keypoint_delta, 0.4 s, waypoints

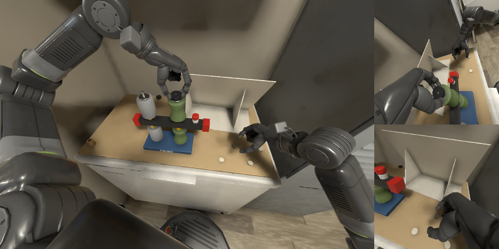R 196 398 267, -50 87 8, 15 0 99, 32, tips 16 15 124, 15 79 125, 6 43 74, -10 40 66, -22 39 59. L -42 219 334, -1 100 0, -92 -1 -38, 28, tips 16 -27 124, 24 -69 125, 6 -70 125, -10 -40 61, -21 -40 55. Base. Head 23 44. Camera 1357, -2 73 68, 100 2 0

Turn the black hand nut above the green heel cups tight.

R500500500500501495501501504t501500500i500500500m500500500r500500500l500500500 L500500502515500532486500467t502471489i498516496m499515494r500499496l500499497 B500500500
